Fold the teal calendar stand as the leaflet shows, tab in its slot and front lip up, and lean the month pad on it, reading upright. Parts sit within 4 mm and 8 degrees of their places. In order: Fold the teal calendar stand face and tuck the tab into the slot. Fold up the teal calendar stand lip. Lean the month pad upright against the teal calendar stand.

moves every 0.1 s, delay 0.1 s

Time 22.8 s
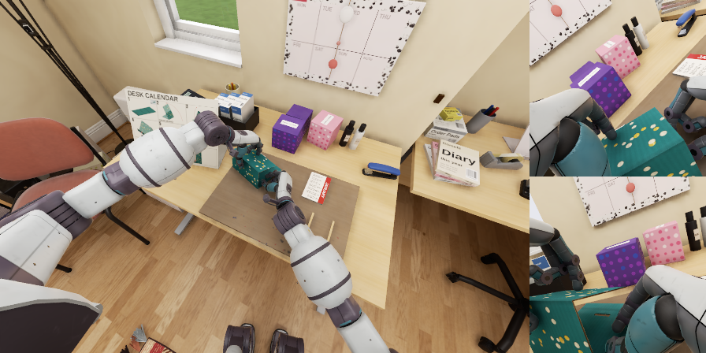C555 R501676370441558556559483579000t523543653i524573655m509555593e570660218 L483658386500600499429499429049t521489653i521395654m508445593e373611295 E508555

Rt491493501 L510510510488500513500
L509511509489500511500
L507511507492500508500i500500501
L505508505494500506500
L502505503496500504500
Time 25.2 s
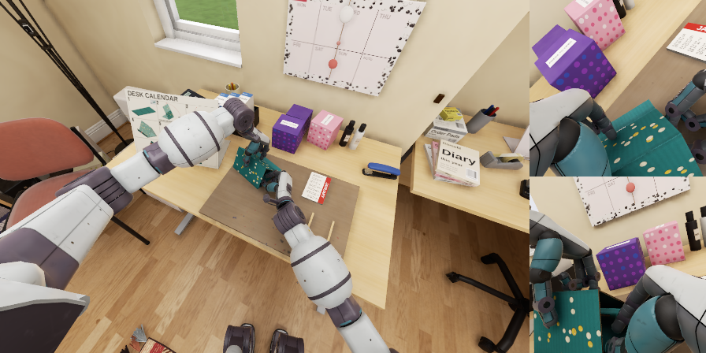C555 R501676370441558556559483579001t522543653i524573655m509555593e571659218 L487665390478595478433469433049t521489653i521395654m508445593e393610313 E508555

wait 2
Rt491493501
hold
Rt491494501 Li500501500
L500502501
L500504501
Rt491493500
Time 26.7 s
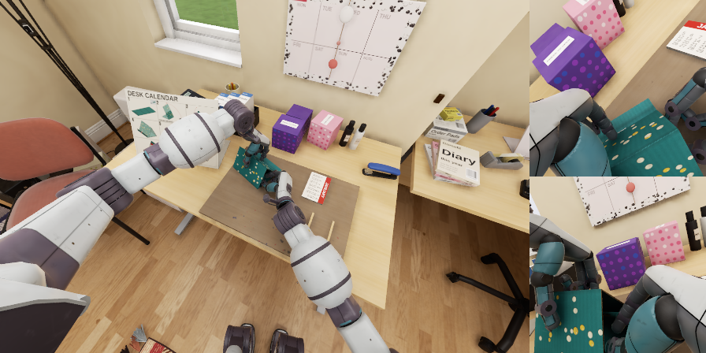C555 R501676370441558556559483579001t523543653i524573655m509555593e571659217 L487667390478595478433469433049t521489653i522395655m508445593e394611312 E508555

Rt498503499i501496499m500499498
Rt499508498i501492498m500499496 Li499500500
Rt499510497i501490497
R500505501t497497501i499504501m500500502 Li499499500
R500505501t496493502i499507502 L498501500
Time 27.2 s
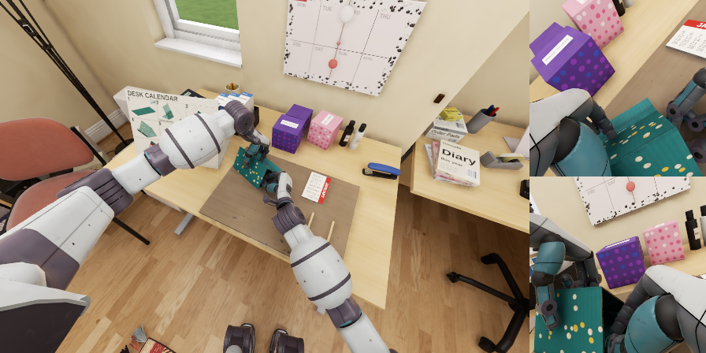C555 R501677369441559556559483579000t525549651i525566653m509554589e570659217 L487667389478595478433469433049t521489653i521395655m508445593e394611312 E508555

Rt495491502 L497502498
R499506500t494491502 L497502498
R499507500t493491502 L497502498
Rt492490502 L497502498i501501500
Rt491489502 L497502498i501502500
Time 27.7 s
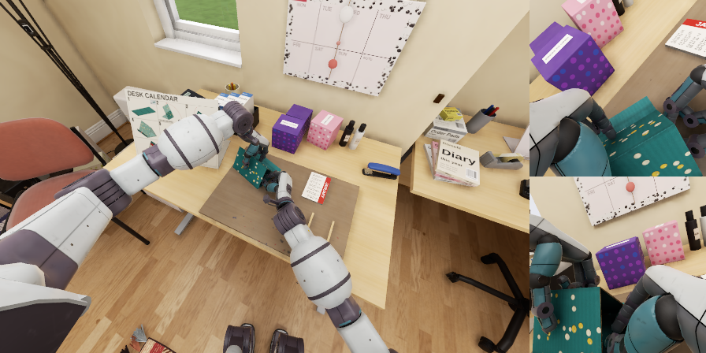C555 R501677370441558556559483579000t525547652i524573655m509554593e570660217 L486668389478595478433469433050t521489653i521393655m508445593e393611311 E508555

R498507500t490488502 L497502498i501503500
Rt489487503i499503501 L497502498
Rt488486503 L496502497i501504500m501501500
Rt487485502i499504501 L496503497
Rt487484502i499505501
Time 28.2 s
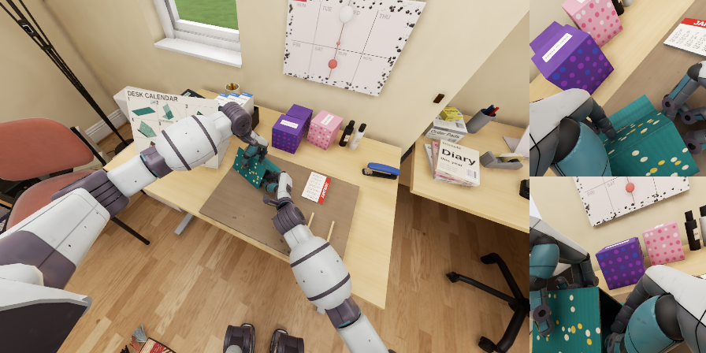C555 R501677370441558557559483579000t525548653i524571655m509554593e569660217 L485668388478595479433469432050t521489653i521393654m509445592e391611310 E508555

Rt486483502i499506501 Li501504500
Rt486482502i499507501 Li501504500
R499507500t485481502 Li501505500
Rt484480502i498508502 Li501505501m499501501
Rt484479502i499509502 L498503498
Rt483478502 L497503497i501506501
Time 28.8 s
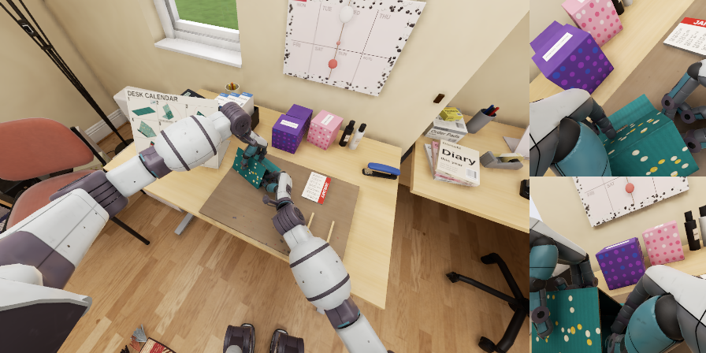C555 R501677369441558557559483579000t524547652i524572655m509554593e569660217 L485667388478595479433469432050t521489653i521393654m509446592e391611310 E508555

Ri499508501 Lm500501501
R500507501t482478501 L497504497
Rt482477501i499509502 Li502507500
Rt481477501 L498504497
Li502508500
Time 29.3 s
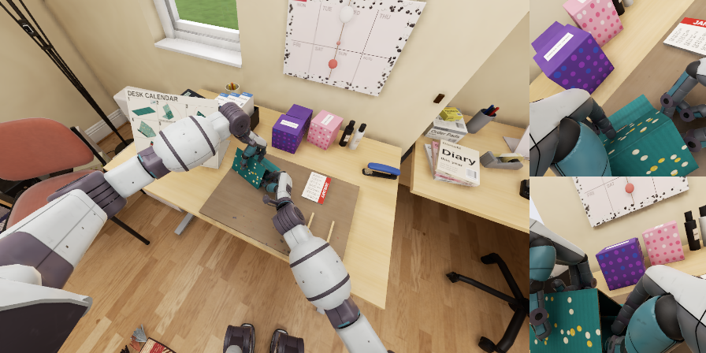C555 R501677369441557557559483579000t524544653i524572654m509554593e569660217 L484667387478595479433470432049t521489653i521393655m508446593e390611310 E508555

Rt481478501i499509502
R499507500 Li502508501m500499500
Rt480479501i499508501 Li502509501
hold
L499503497
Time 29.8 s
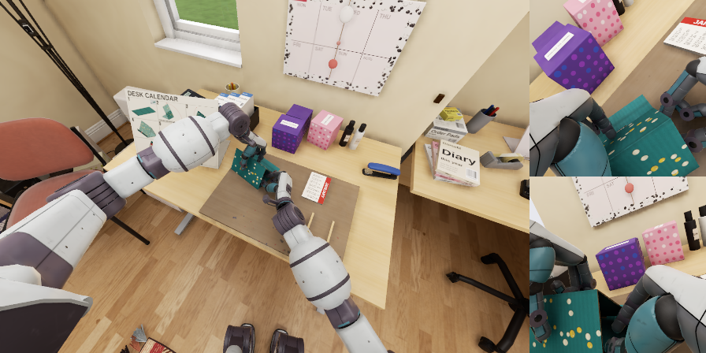C555 R501676369441557557560483579001t523543653i524573655m509554593e569660217 L484667387478595479433470432049t521489653i521394655m508446593e389611309 E508555

Rt480479500 L498504497i503509500
L498504497
R500507500t480479500 L498504496
Rt479479500
hold
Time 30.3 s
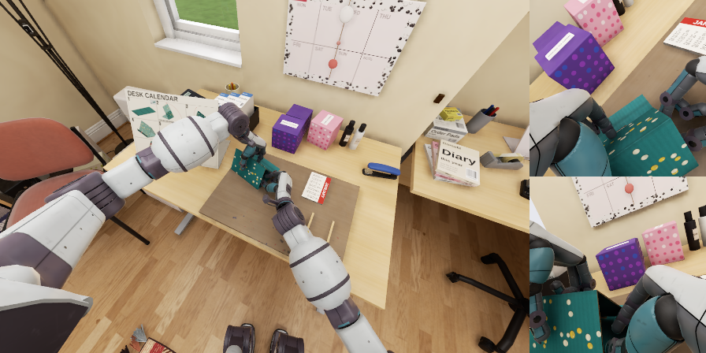C555 R501676369441557557560483579003t521541654i524573655m509554593e569660217 L484667387478595479433470432049t521489653i522394654m508446593e389611309 E508555

R500508501 Li502509500
Rt481482499
R500508501t481483499 Li502509501
L499504498
R500507501t481484500 L498504497
Rt481485500 L497504496
Li502509500
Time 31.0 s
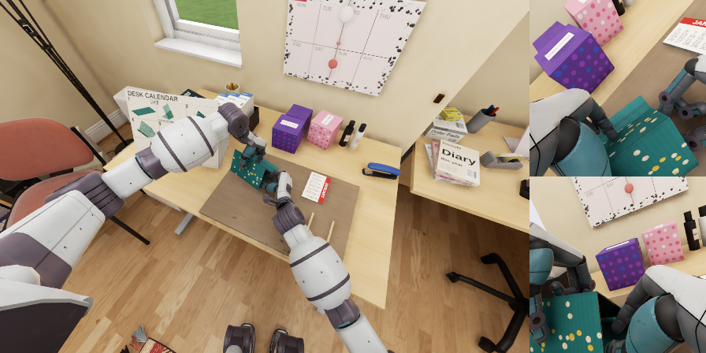C555 R501676369441557557560484579004t521540653i524573655m509554593e569660217 L483667386479595479433470432049t521489653i522395655m508446593e388611309 E508555

Rt481486499
Rt482487499
hold
Rt482488499
Rt482489500 Lt500498500i501505500
Rt483489500i499509502 L499506499498498501500t500499500
Rt484490500 L500507500498495501500t500498500i500503500
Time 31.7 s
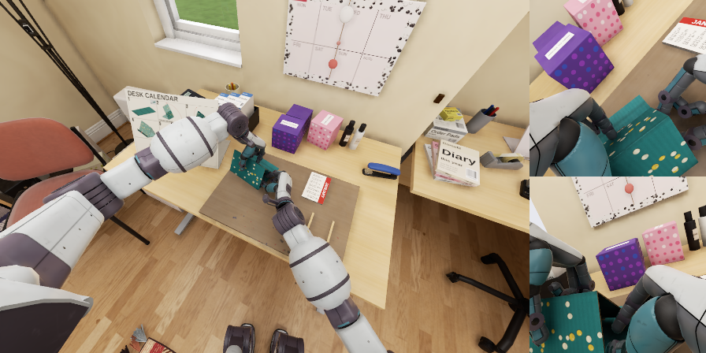C555 R501676369441557557560484579004t520540653i524574655m509554593e569660217 L483667386479595479433470432048t521489653i521395655m508446593e389611309 E508555

Rt484491500i499508502 L501508501497493501500t500499500
Rt484491500 L500509501497493501500t500499499i500501500
Rt484492500i499505501 L499509501498496501500i500502498
Rt485492500 L499508501t500500499i500501500
Ri499503500 L500507501t500497499i500504501
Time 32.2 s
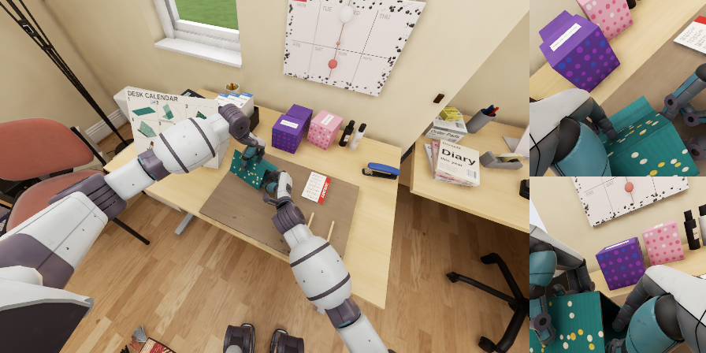C555 R500676369441558556560484579005t521541654i523577656m509554593e569660217 L484669387481595475440469426047t522487652i522395654m508446593e390612309 E508555

R500507501t486493499i500502500 Lt500494501i500507501m500500498
Ri500502500 L499506500m500500496
Rt487494499i500502500
Ri500501500 Lm500500496
Rt488495500
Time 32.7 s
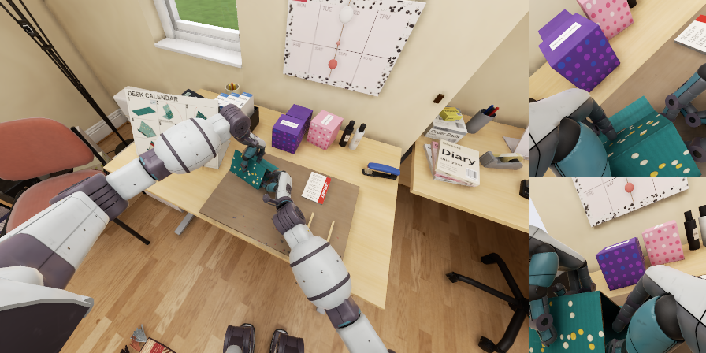C555 R501676370441558556560484579004t521540653i524576655m509554593e569660217 L484669387481595475440469426047t522488653i521396654m508446589e391612309 E508555

Ri500501500
R502505499t488496500
R504503497t489497500i500500501
R509501492
R513499488t491498499i500498499e519497491 L499505499
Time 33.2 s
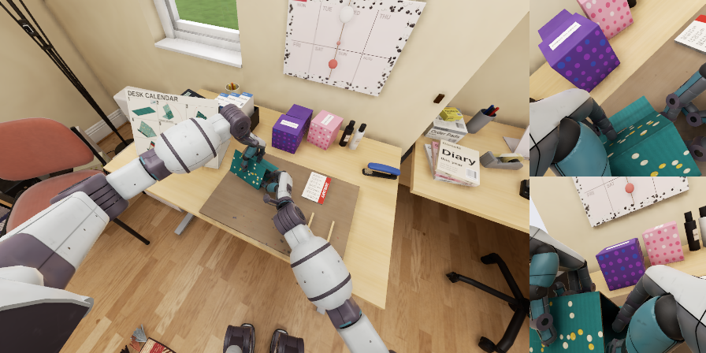C555 R502675368441558556559484579005t519540654i524576656m509554593e572659216 L484669387481595475440468426047t522488653i521396654m508446587e391612309 E508555

R519494485t496499500 L499500499
R524490484t498500500 L498493499499499501500t500493500
R524488484499499500500t505502500 L497483500497499503500
R523489483497499502500t507503500 L497477500495498504500
R522491482495498503500t507503500e537487493 L499484501496498503500m500500501
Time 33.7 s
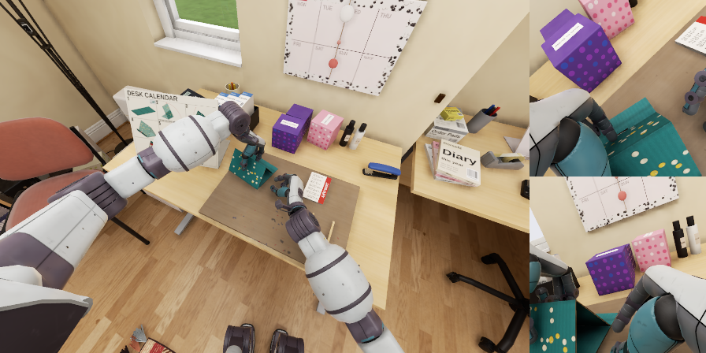C555 R513670360441559555558484580004t516540654i524574655m509554593e586656208 L483664386478594472442465427039t522483653i522401654m508446587e391610311 E508555

R519494480494497504500e540485494 Lt500498500i500502500
R515494479494497504500e536485492 L501502500t500506499i500496497m500500505
R509496486e522490494 Lt500503494i500499492m500500505
Lt500501492i500499492
Lt500499493i501502492
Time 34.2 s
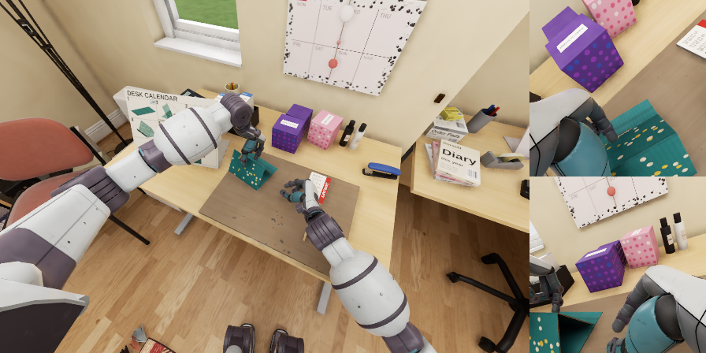C555 R520667351436560548556494582002t521542654i524574655m509554593e599650206 L483661386477592470444462427040t522484650i522402649m508446592e392609312 E508555

Lt500499495i501503493
Lt501496493i501502496
R500500500 L500500500t500499498i500499500
Lt501497496i500500499
L500501500t500493500i501508498m500500498
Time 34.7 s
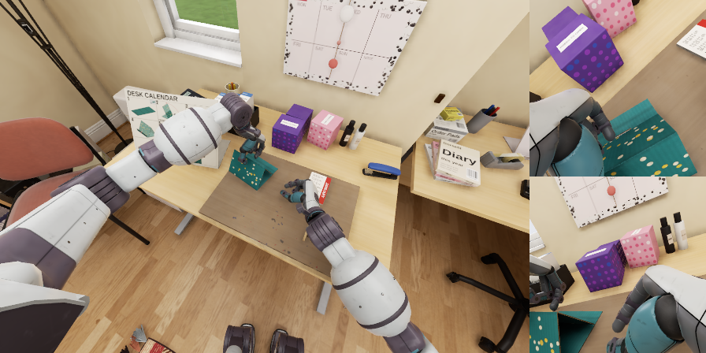C555 R520667351436560548556494582001t521542654i524574655m509554593e599650206 L483661386477592470444462427036t522481641i523403642m508446593e392609312 E508555

L500502500t501499497i501501498m501500500
L500503500t501501499i500498500m500500501
Lt500503498i499496500m500500501
hold
hold
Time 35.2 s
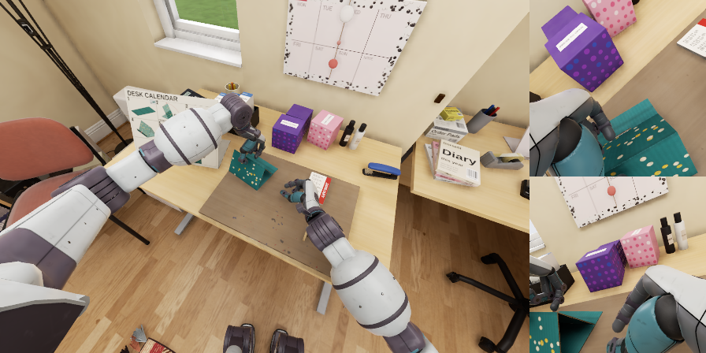C555 R520667351436560548556494582001t521542654i524574655m509554593e599650206 L483662386477592470444462427033t523479638i523405640m508446593e392609312 E508555

hold
L500502500
L500503500
L500503499
L500503499
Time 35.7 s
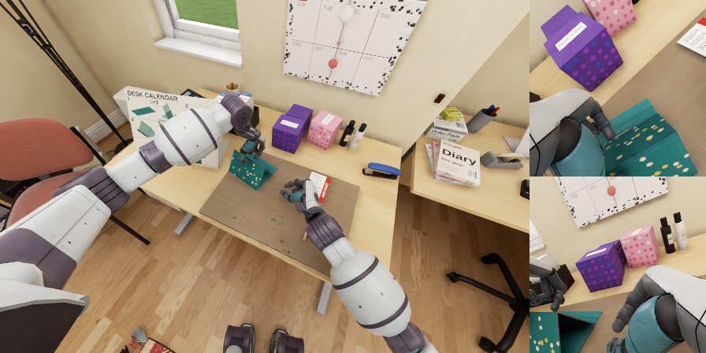C555 R520667351436560548556494582001t521542654i524574655m509554593e599650206 L483662386477592469444462427033t523479638i523405640m508446593e392610312 E508555

L500502500
hold
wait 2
L500501500
L500502500
L500503500
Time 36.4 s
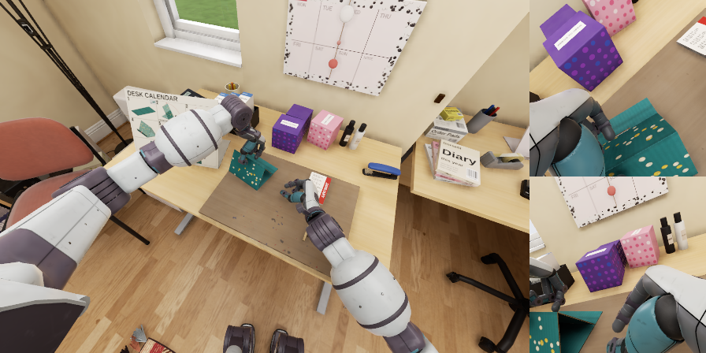C555 R520667351436560548556494582001t521542654i524574655m509554593e599650206 L483663386477592470444462427033t523479638i523405640m508446593e392610312 E508555

L500504500
hold
hold
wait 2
L500502500
hold
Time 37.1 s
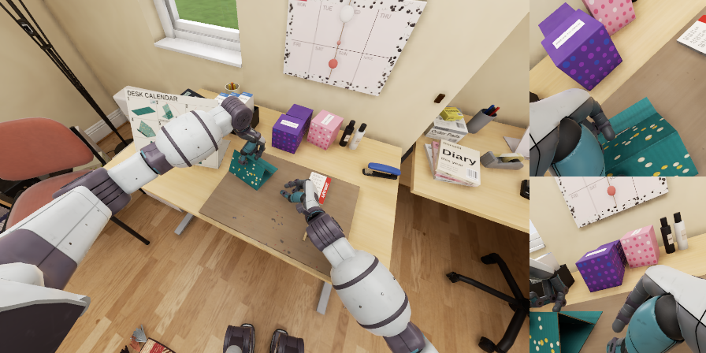C555 R520667351436560548556494582001t521542654i524574655m509554593e599650206 L483664386477592470444462427033t523479638i523405640m508446593e392610311 E508555

L500502499
hold
L500501500
hold
hold
R502498486498499502500 L498501499
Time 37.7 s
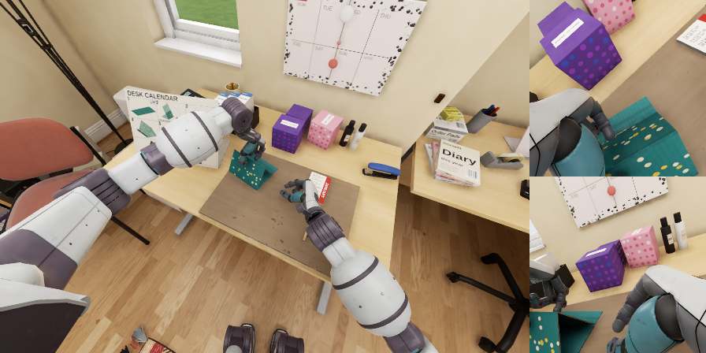C555 R520667351436560548556494582001t521542654i524574655m509554593e599650206 L483665386477592470444462427034t523479638i523405640m508446593e392611311 E508555

R504495472495498504500 L497502499500501500500
R505494466494498505500e524486480 L497502498501501500500t501500500
R505494467494498505500e525484482 L499502498501501500500
R505494468494498505500 L499503499
R504494468494497505500 L500502501
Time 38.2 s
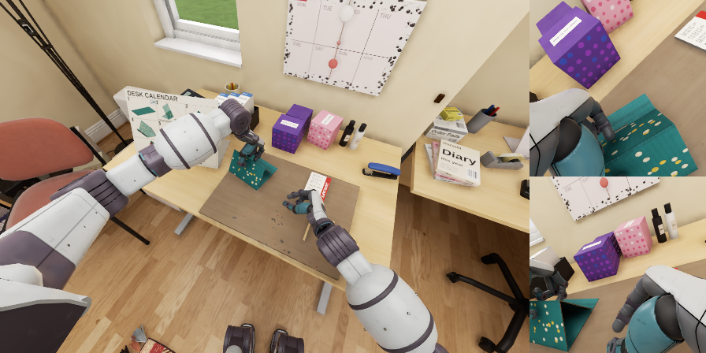C555 R522664336430559541554506584001t521542654i524574655m509554593e608645198 L482666386477593471443463427034t524479638i523405640m508446593e391611310 E508555

R504495467494497505500 L500503500
R505495469494498504500e523480484
R503497481496498503500e516486492 L500501500
R500499494e507495499
Re502499501
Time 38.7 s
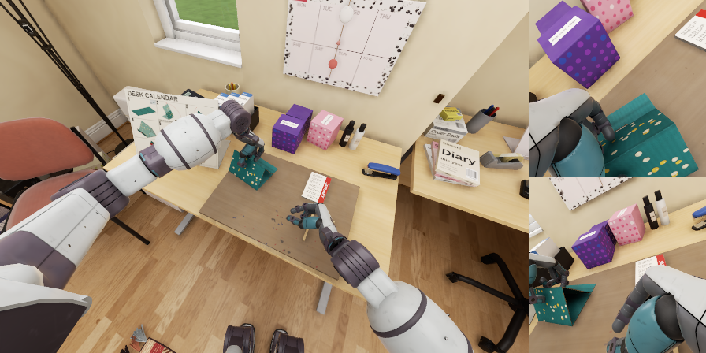C555 R523662322425557533550517585001t521542654i524574655m509554593e619636189 L482667386477593471443462427034t524479638i523404640m508446593e391611310 E508555

R500500501
L500500500t499500500
hold
L500501500
hold
L500501500
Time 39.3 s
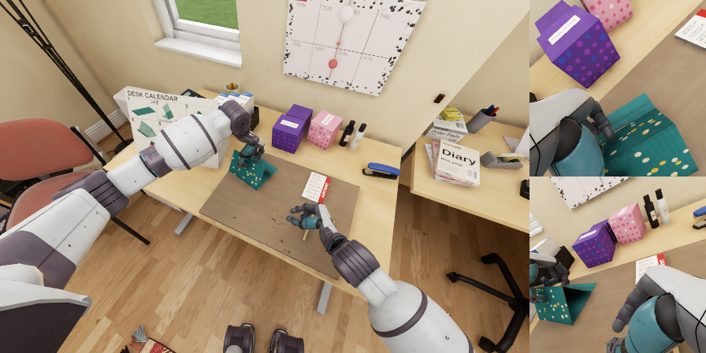C555 R524662322425557533550517585001t521542654i524574655m509554593e619636189 L482667386477593471443463427034t523479638i523404640m508446593e391611310 E508555

hold
hold
L500501499500503500500
L501501497500507500500i500501500
L502501495500510500500
L502501495500511500500t500499500
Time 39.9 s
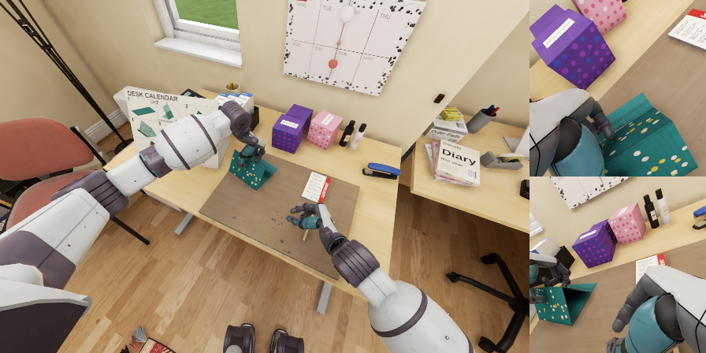C555 R524662322425557533550517585001t521542654i524574655m509554593e619636189 L482667385474593473436463432034t523480638i523404640m508446593e391611310 E508555

L502501495499511500500
L502501495499510500500
L502501495500511500500
L502501494500513500500
L502501493499514500500t500499500i500503500
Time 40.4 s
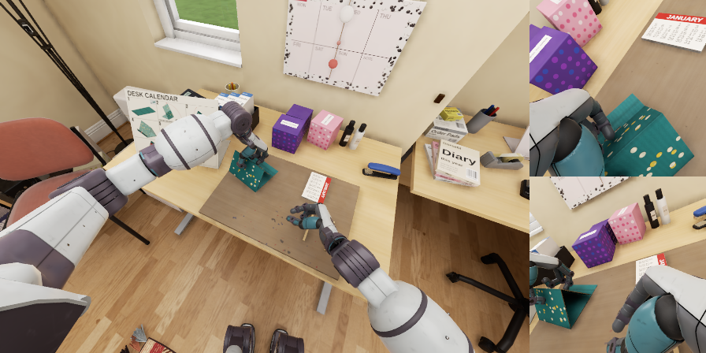C555 R524662322425557533550517585001t521542654i524574655m509554593e619636189 L483667383469593480424463447035t524480639i523403640m508446593e391610311 E508555

L502502493499514500500
L503501493499513500500i501503499
L503501492499514501500
L503502493499514501500t499498499i501504499
L503501493499514500500
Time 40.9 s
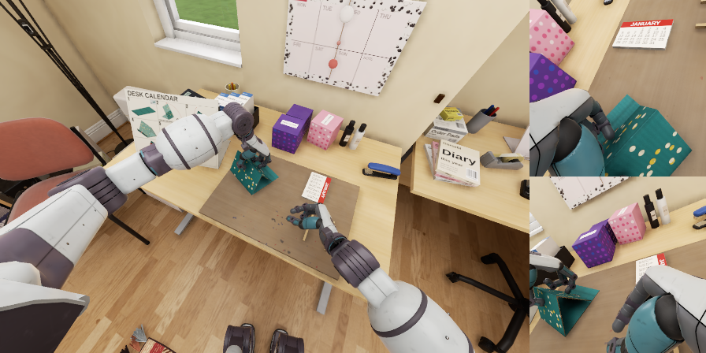C555 R524662322425557533550517585001t521542654i524574655m509554593e619636189 L484667380465593488413463468035t524480639i523403639m508446593e391609312 E508555

L502501493499514500500
L502501493500515500500
L502501493499514500500t498497499i501505500
L502501493499514501500
L502501493499514501500t498497498
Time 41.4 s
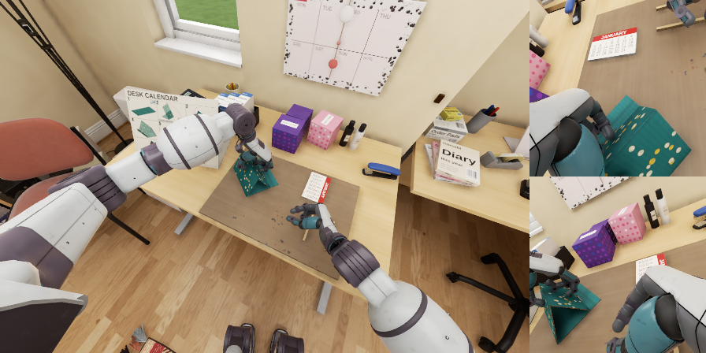C555 R524662322425557533550517585001t521542654i524574655m509554593e619636189 L485667377463593497408463491035t523480639i523404640m508446593e391608313 E508555

L502502493500514501500
L502501493500514500500
L502502492499514500500i501505500
L501502493499514501500
L501501493499515501500
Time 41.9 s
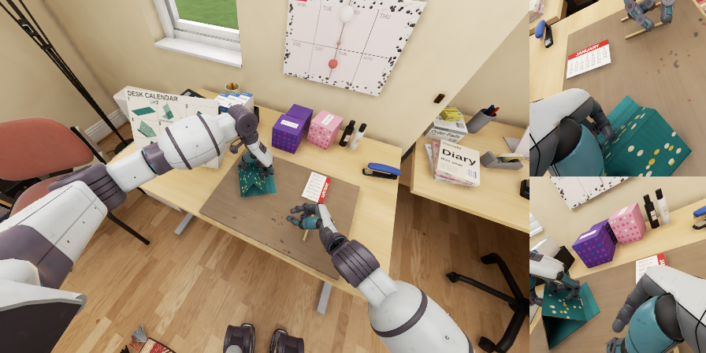C555 R524662322425557533550517585001t521542654i524574655m509554593e619636189 L486667374464593506408463515034t523479638i523404640m508446593e391607314 E508555

L502501493500515501500
L502502493500514501500t500497499
L501502492499514501500i501506499
L501501492499514501500
L501501493500514502500
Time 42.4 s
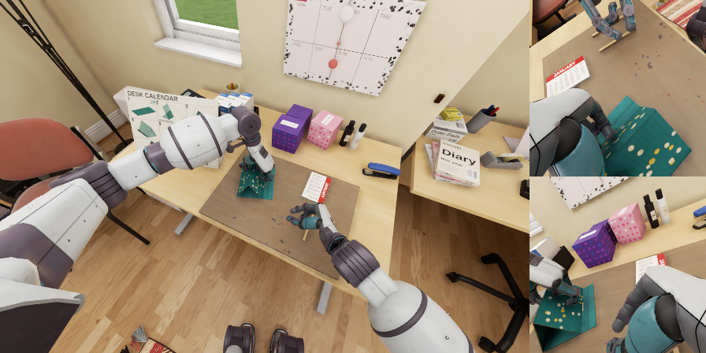C555 R524662322425557533550517585001t521542654i524574655m509554593e619636189 L487667371467593515415464538034t524479638i523404640m508446593e392606315 E508555

L501501493500515501500
L502502493500515501500t499497499
L501502493500514501500
L501501493500514501500
L500501494500514501500
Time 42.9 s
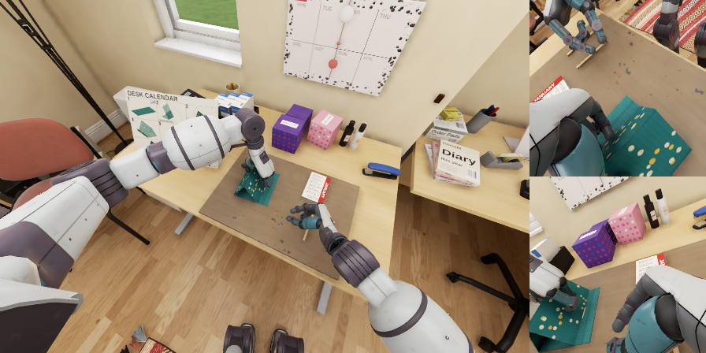C555 R524662322425557533550517585001t521542654i524574655m509554593e619636189 L488667368471593523426463556034t524480638i523405640m508446593e393605316 E508555

L501501494500514501500
L501501494500514501500
L500501493500514501500
L500501493500514501500
L500501493500514501500i501504500
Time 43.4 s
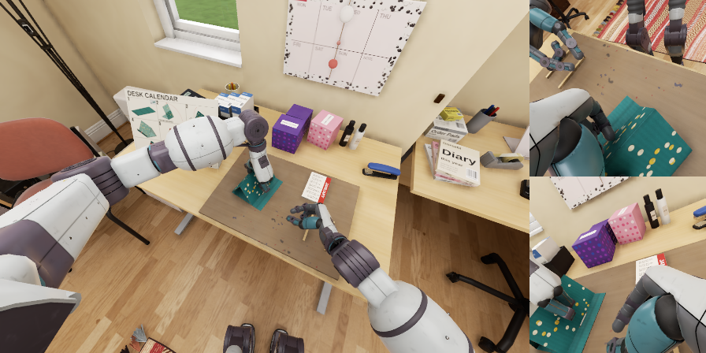C555 R524662322425557533550517585001t521542654i524574655m509554593e619636189 L489667365478593530443463573034t524480638i523405640m508446593e393604317 E508555

L500502494500514501500t498496499
L500501494500514501500
L501501494500514501500
L501502494500513501500
L500502495501512501500
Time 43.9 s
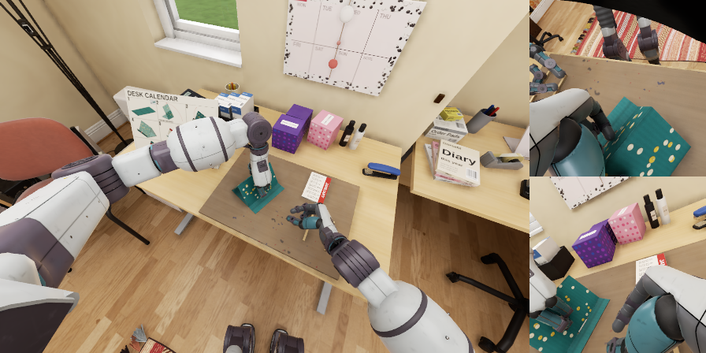C555 R524662322425557533550517585001t521542654i524574655m509554593e619636189 L490667362486593534463463585034t524480638i523405640m508446593e394603318 E508555

L499501495501512501500t497495499
L499501495500512501500
L499502495500513501500
L500501494501515501500i501504499
L500501494501515501500
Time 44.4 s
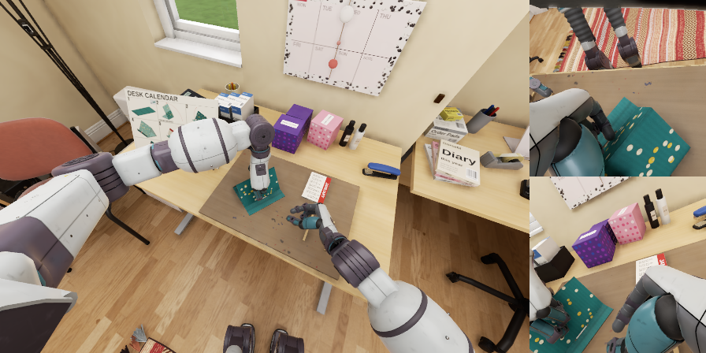C555 R524662322425557533550517585001t521542654i524574655m509554593e619636189 L490667359494593536482463591034t523480639i523405640m508446593e394602318 E508555

L500501495501514501500t498495498
L500501496501511501500
L499501497500509501500
L499502499500506500500
hold
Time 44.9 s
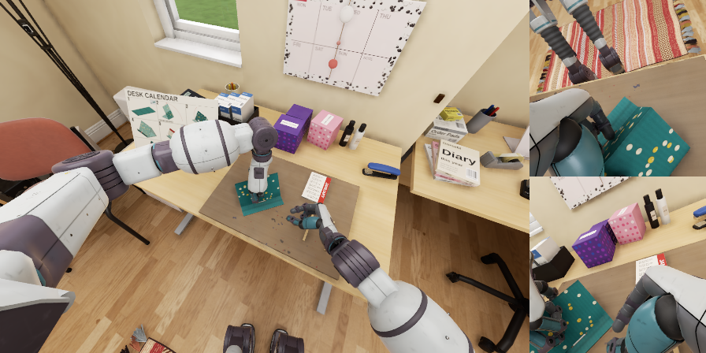C555 R524662322425557533550517585001t521542654i524574655m509554593e619636189 L491667357501593537501463593034t523479638i523404640m508446593e394601319 E508555

L499501500
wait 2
Li501505500
L500501500501498501500
L500501501501494501500t499496499i501506500
L501502501501491500500
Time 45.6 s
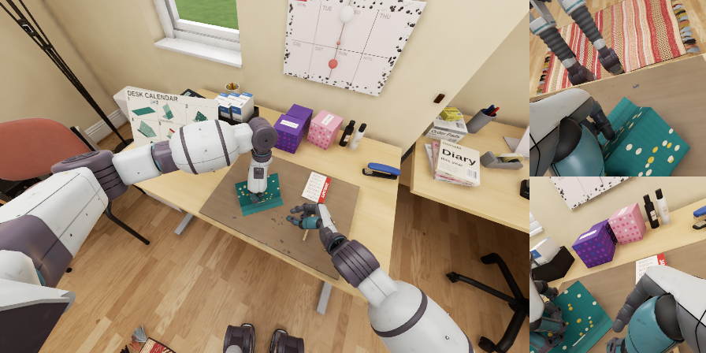C555 R524662322425557533550517585001t521542654i524574655m509554593e619636189 L491667357500593537500463593034t522479638i523404640m508446593e394601319 E508555

L501501501501489500500
L501501501501487500500
L501501501501484500500t501496499i500504499
L501501501501486500500i500503499
Lt502497499i500501499
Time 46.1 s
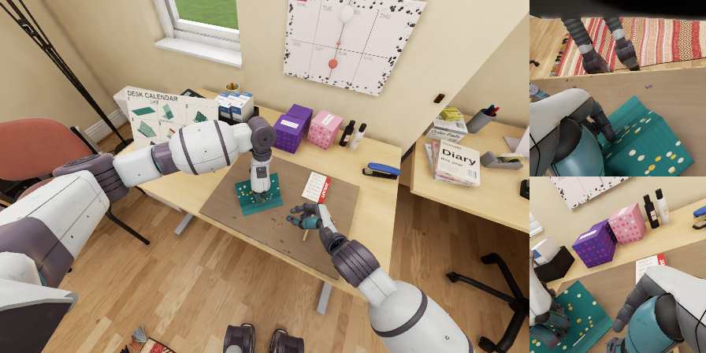C555 R524662322425557533550517585001t521542654i524574655m509554593e619636189 L491667357492593536480463591032t521478638i524407640m508446593e394603318 E508555

hold
Lt503497500i499500500
Li500499501
R496504501 L500502500500499500500
R490510504500499500500 L500505500i499499501
